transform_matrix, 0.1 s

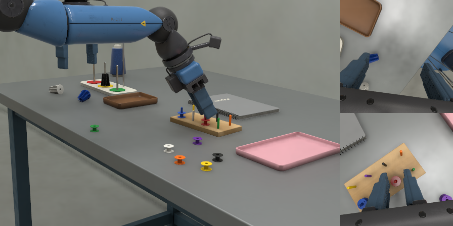R 705 -236 48, 49 -12 -86, -23 -97 0, 28. L 514 78 125, 1 0 -100, -90 -43 0, 94. Camera 87 -1111 323, 49 83 -26, 86 -51 2
right matrix: 0.837 -0.234 0.494 0.705 -0.199 -0.972 -0.122 -0.236 0.509 0.003 -0.861 0.048; gripper: 0.028
left matrix: 0.429 -0.903 0.006 0.514 -0.903 -0.429 -0.002 0.078 0.004 -0.005 -1.000 0.125; gripper: 0.094

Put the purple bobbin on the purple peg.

right matrix: 0.830 -0.260 0.493 0.681 -0.222 -0.965 -0.137 -0.261 0.512 0.004 -0.859 0.061; gripper: 0.037
left matrix: 0.429 -0.903 0.007 0.514 -0.903 -0.429 -0.002 0.078 0.005 -0.005 -1.000 0.126
